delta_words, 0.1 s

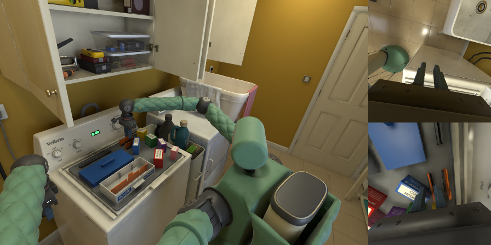R -293 678 1001, 0 100 0, -83 0 56, 22. L -415 637 414, 0 100 0, -83 0 56, 20. Base. Camera 785, 5 48 88, 99 -10 0

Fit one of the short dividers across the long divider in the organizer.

R down 3 tipaway 0 L right 0 B500500500
